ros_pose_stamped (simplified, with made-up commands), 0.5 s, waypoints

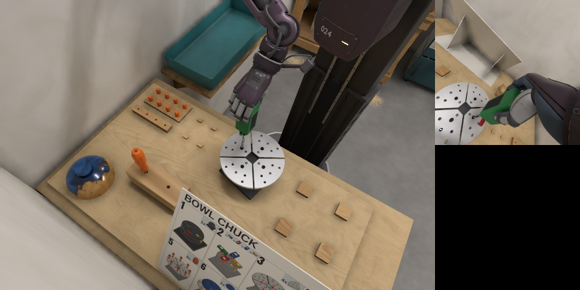R 436 4 298, 0 -5 -100, 98 20 -1, 36, tips 14 14 105, 18 63 105, 3 63 105, -10 63 101, -23 59 92. Base. Camera 782 266 854, -35 -38 -86, -75 66 2
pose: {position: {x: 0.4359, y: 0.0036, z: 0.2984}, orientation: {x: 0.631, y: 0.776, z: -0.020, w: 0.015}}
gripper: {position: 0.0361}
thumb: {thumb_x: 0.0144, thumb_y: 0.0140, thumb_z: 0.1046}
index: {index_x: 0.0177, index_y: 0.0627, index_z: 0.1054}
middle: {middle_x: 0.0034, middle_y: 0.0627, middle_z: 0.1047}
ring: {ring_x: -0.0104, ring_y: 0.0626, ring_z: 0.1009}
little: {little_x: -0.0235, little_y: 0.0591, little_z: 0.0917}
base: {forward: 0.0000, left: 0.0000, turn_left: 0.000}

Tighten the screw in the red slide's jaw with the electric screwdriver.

pose: {position: {x: 0.4353, y: 0.0028, z: 0.2921}, orientation: {x: 0.634, y: 0.773, z: -0.024, w: 0.015}}
gripper: {position: 0.0211}
thumb: {thumb_x: 0.0162, thumb_y: 0.0480, thumb_z: 0.0935}
index: {index_x: 0.0174, index_y: 0.0465, index_z: 0.1013}
middle: {middle_x: 0.0032, middle_y: 0.0522, middle_z: 0.1017}
ring: {ring_x: -0.0096, ring_y: 0.0576, ring_z: 0.1002}
little: {little_x: -0.0234, little_y: 0.0589, little_z: 0.0917}
base: {forward: -0.0001, left: 0.0001, turn_left: 0.000}
